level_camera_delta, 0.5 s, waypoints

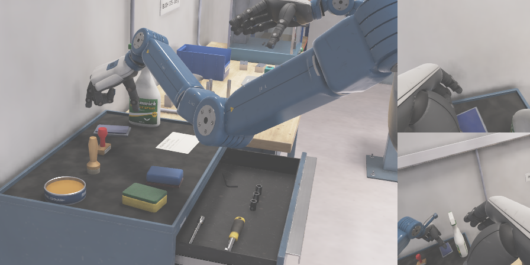R 183 330 1708, -69 58 -43, -64 -20 75, 136, tips 21 -15 175, 30 148 177, 6 149 178, -18 150 173, -40 147 146. L -242 577 1692, 0 94 35, 100 1 -4, 88, tips 21 8 177, 22 -141 178, 9 -62 105, -14 -57 93, -30 -55 84. Camera 1631, 2 36 93, 100 -5 0

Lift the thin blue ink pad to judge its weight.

R500500500 L498579492502499500500i500500500m500500500r500500500l500500500
